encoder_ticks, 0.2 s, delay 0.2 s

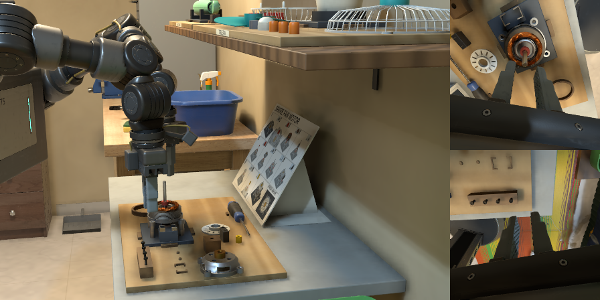R joints 126 29 -132 88 -68 32 -66, 577 -316 181, 0 0 -100, 50 -87 0, 18. L joints 119 -12 -113 70 -72 36 -116, 537 -51 181, 0 0 -100, -95 31 0, 27. Torso joints 654. Base. Camera 908 -1448 558, -15 96 -22, 99 15 -1
3487,2376,542,3053,1272,2409,1294,18,3403,1911,762,2847,1232,2463,731,27,654,0,0,2048

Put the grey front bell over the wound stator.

3485,2374,541,3049,1273,2410,1292,18,3404,1933,800,2920,1228,2431,786,27,654,21,0,2048
